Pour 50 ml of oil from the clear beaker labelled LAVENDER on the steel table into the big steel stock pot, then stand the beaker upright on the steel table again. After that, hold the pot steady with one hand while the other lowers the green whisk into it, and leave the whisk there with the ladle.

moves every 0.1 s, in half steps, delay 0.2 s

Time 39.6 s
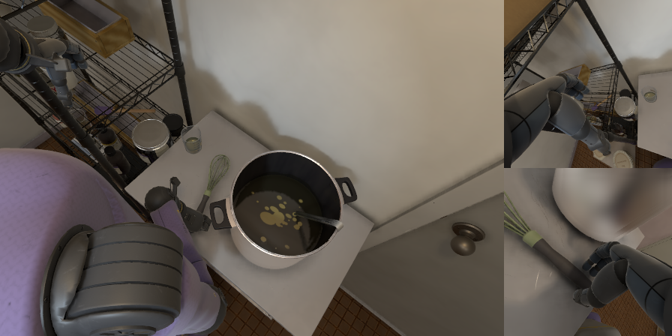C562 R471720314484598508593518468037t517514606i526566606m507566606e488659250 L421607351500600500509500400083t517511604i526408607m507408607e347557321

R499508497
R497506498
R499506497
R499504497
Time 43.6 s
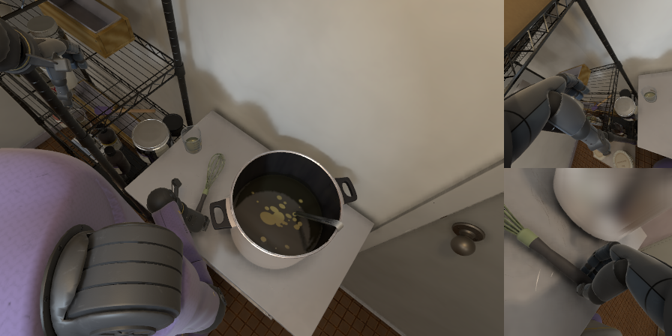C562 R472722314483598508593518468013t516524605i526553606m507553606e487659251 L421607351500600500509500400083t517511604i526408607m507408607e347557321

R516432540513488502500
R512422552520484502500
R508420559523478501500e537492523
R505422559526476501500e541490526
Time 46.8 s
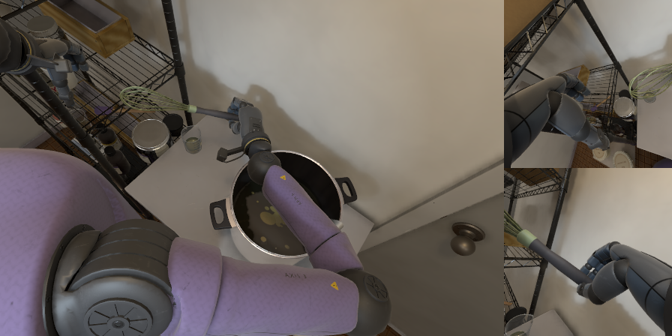C562 R503641361462571559512441580012t516525605i526552606m507552606e547608251 L422608350501600500506500400069t517502606i526418607m507418607e347557321

R531468494518476478500 L534522489506524487500t500496500i500502500m500501500
R531468494518476478500 L539524486506528485500t500486500i500510499m500505500
R532466493518476478500 L540526484506532485500t500497500i500502500m500501500
R533466491518476478500 L540526484509532484500t501485499i500511499m500507500
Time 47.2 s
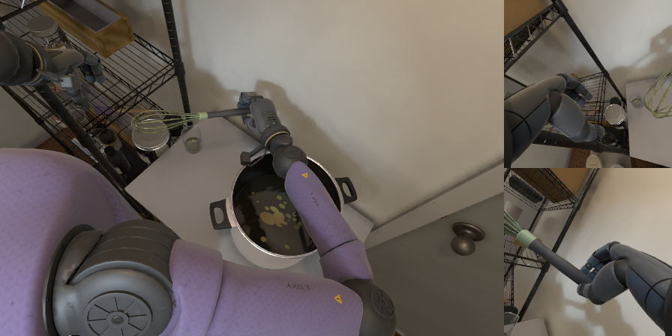C562 R509635361462570560491432573012t516525605i526552606m507552606e547607248 L429612349509600503492504400052t517493606i526426607m507426607e347561322

R535468488516476477500 L540526481510532482500t500501500i500503500m500503500
R535468488516478477500 L538524480510532482500t500491499i500508499m500504500e494530505
R536468486517478475500 L534524479510532482500t499505500i500499500m500499500e489530505
R540466484517478475500 L531522480510532482500
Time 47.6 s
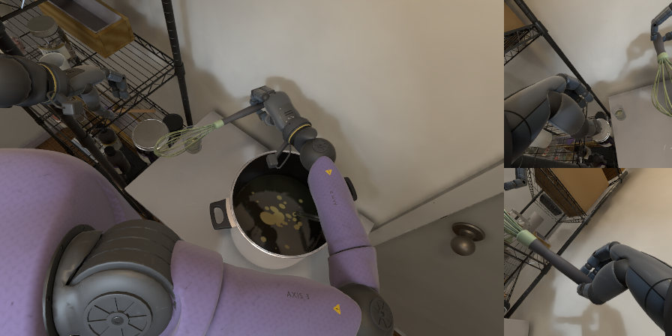C562 R517629359464569562466428560012t516525605i526552606m507552606e546608247 L439618346521598505469512406037t517484605i526432607m507432607e346568324

R541466482517478475500 L529522479510530482500
R544468482517480475500 L529522479510530482500
R546468479517480475500 L528522478510532482500
R548468477517480473500 L528520478511530481500
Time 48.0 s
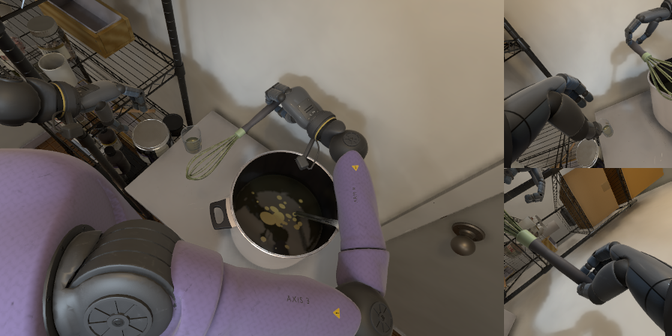C562 R526622356466567566444429544012t516525605i526552606m507552606e546609247 L447623342535594506451524416041t516487605i526431606m507431606e345576325

R549468475517482473500 L526518477511530481500
R550472474515484474500 L524518475513530482500
R546478476515486479500 L521518476513530482500
R538482477511488484500 L523520474511530481500e497550493
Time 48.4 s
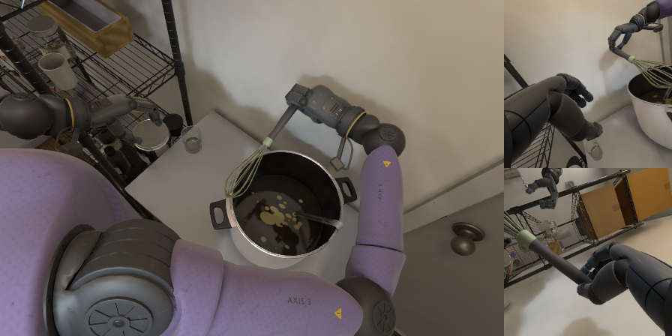C562 R538616352470565570426438526012t516525605i526552606m507552606e547608249 L453628338548588504437537432041t516488605i526431606m507431606e343586325

R527488482506492487500 L521518473511530481500e501550491
R516496487504496491500 L521518473514528480500e502552489
R506498492 L519518472514528480500e505556486
L518518471514530480500
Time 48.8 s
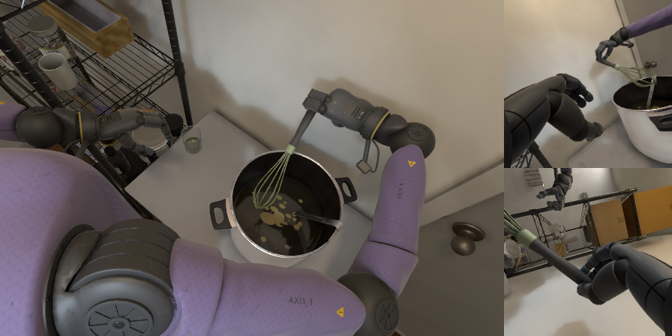C562 R546614348473563572417447516012t516525605i526552606m507552606e547606251 L460633332561579499430554454041t516488605i526431606m507431606e342600323

R497496498500500500500 L518516471514528480500
R497496498 L518518471514528480500
L519516469514528480500
L519516469512528479500
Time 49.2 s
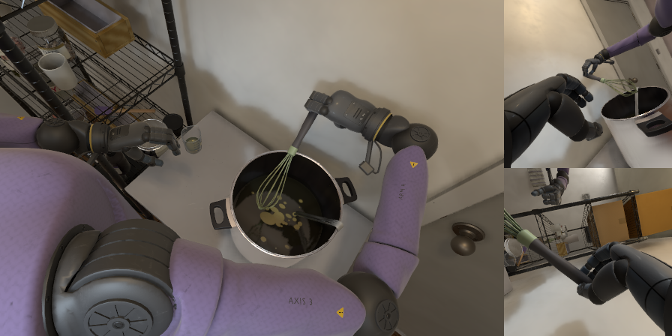C562 R546614348473563573417447515012t516525605i526552606m507552606e547606251 L464637327570571493430566472041t516488605i526431606m507431606e343609320

L518518466513528477500
L517520465515528479500
L519522462514526480500
L521522463514524480500
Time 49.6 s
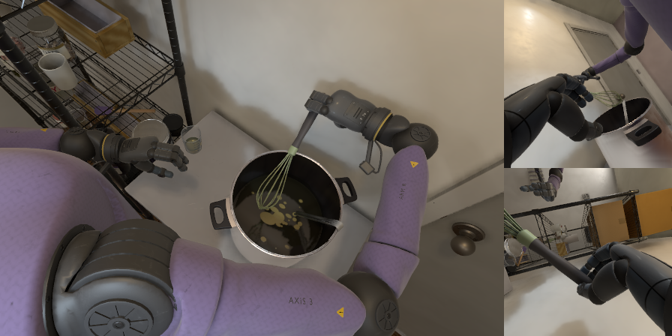C562 R546614348473563573417447515012t516525605i526552606m507552606e547606251 L469642319578560483439579497041t516488605i526431606m507431606e350622314

L523522467513522482500
L522520472509518487500
L519518476506510492500
L516514484503504495500
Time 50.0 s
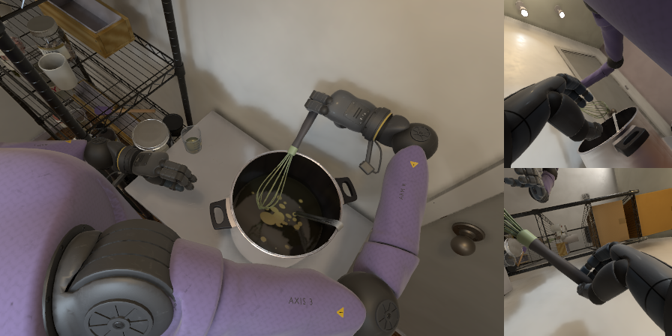C562 R546614348473563573417447515012t516525605i526552606m507552606e547606251 L474647312582551475450586513041t516488605i526431606m507431606e360628309

L508506491
hold
hold
hold
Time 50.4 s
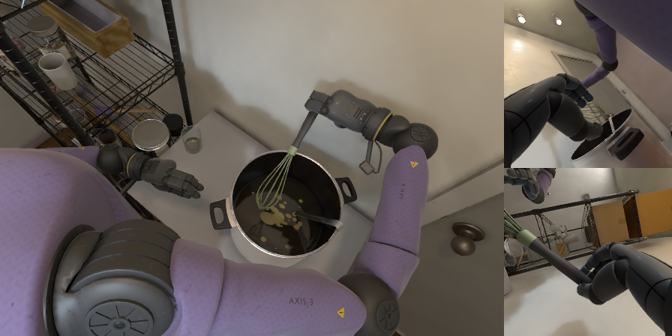C562 R546614348473563573417447515012t516525605i526552606m507552606e547606251 L477649310583550474452587515041t516488605i526431606m507431606e363629307

hold
L495496497
R496496495
L496496495
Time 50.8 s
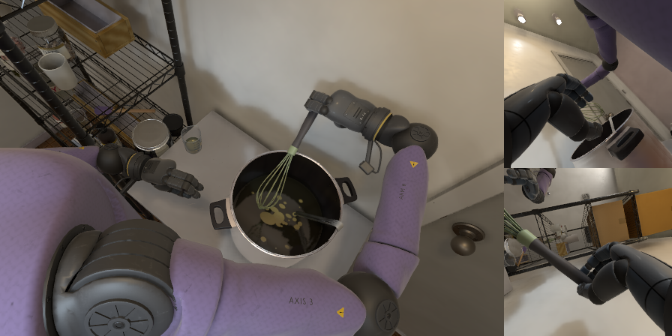C562 R546614348473563573417447515012t516525605i526552606m507552606e547606251 L477649310583550474452587515041t516488605i526431606m507431606e363629307

hold
hold
Rt504521493
R498494496 L497500498
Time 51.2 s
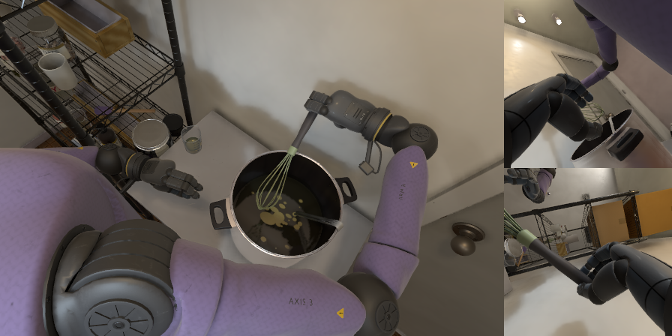C562 R546614348473563573417447515012t516525605i526552606m507552606e547606250 L476649310583550474452587515041t516488605i526431606m507431606e363629307

Re501508506 L497504498e504510498
Re501514506 L497512498e503518499
R497496498e504518505 L498520496e503524502
Re505518506 L499526497e503530502
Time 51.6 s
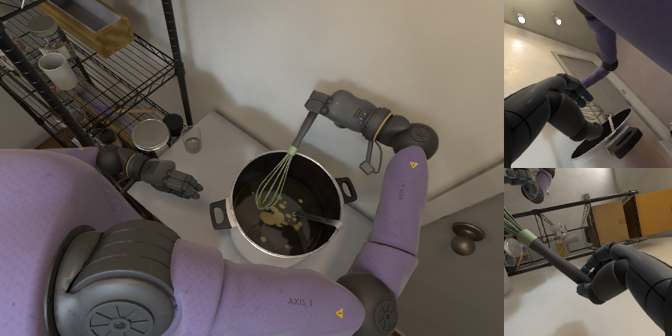C562 R546614348473563573417447515012t517525605i526552606m507552606e547606251 L476650310583550474452587515041t516488605i526431606m507431606e363630307

Re504522508 L498530499e504534501
Re504526508 L497534498e503538499
Re503526509 L498536496e502540501
Re503526509 L498536496e503540502
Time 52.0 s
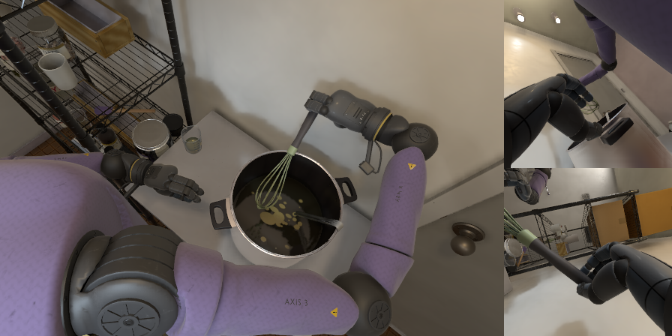C562 R546614348473563572417447515012t517525605i526552606m507552606e548611251 L476657310583550474452587515041t516488605i526431606m507431606e363637307

Re503524509 L497532498e503536502
Re503522509 L497530498e503532502
Re503518509 L497524498e503528502
R498498496e503514507 L498518496e503522502
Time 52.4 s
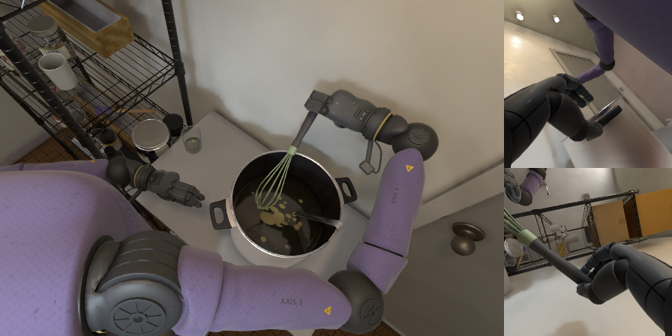C562 R546614348473563573417447515012t517525605i526552606m507552606e549618253 L476666310583550474452587515041t516488605i526431606m507431606e363647307

Re501508506 L497510498e505512503
Le504504501
R497496498
L498498496
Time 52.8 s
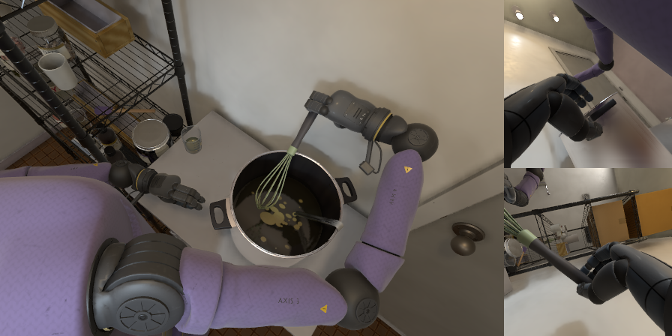C562 R546614348473563573417447515012t517525605i526552606m507552606e549621254 L476669310583550474452587515041t516488605i526431606m507431606e362650307

hold
hold
hold
Le505492506
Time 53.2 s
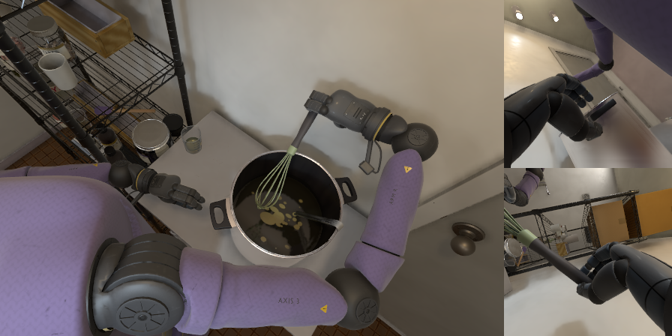C562 R546614348473563573417447515012t517525605i526552606m507552606e549621254 L476669310583550474452587515041t516488605i526431606m507431606e362650307

Le504484512
Le505482513
Le506482512
L499498497
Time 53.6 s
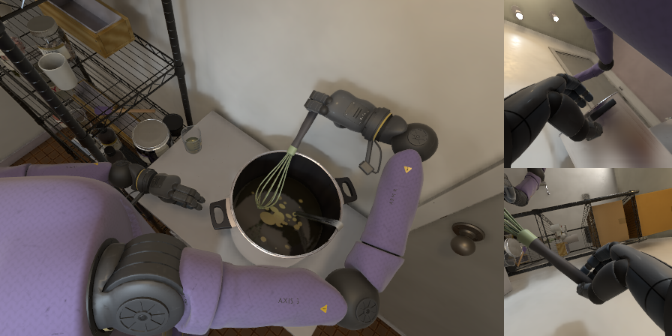C562 R546614348473563573417447515012t517525605i526552606m507552606e549621254 L476669310583550474452587515041t516488605i526431606m507431606e362649309

L506500495
L515500493e523494499
L524500490
L530500489
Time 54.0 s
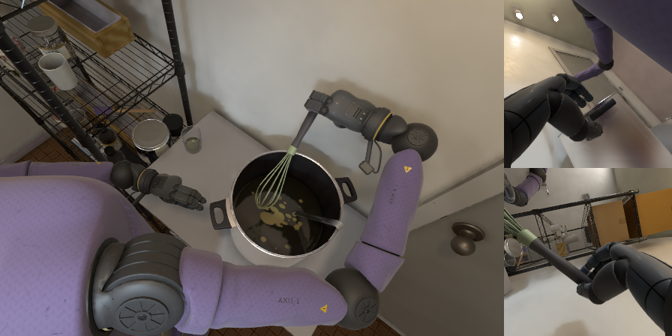C562 R546614348473563573417447515012t517525605i526552606m507552606e549621254 L478669310583550474452587515041t516488605i526431606m507431606e364646310

L531500487
L528500488
L522500489
L516500491500502500500
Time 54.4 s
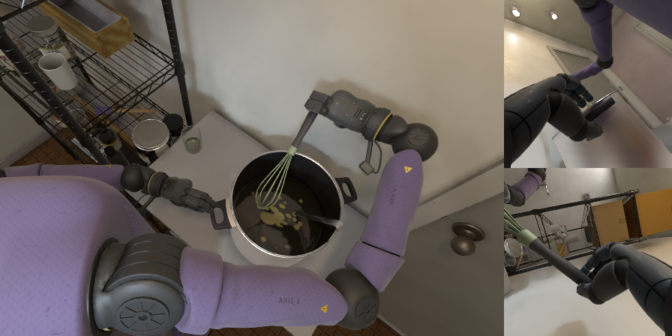C562 R546614348473563573417447515012t517525605i526552606m507552606e549621254 L484670308583550474452587515041t516488605i526431606m507431606e370646308

hold
hold
Lt500497500i500502500m500502500
Lt500495500i500505500m500505500
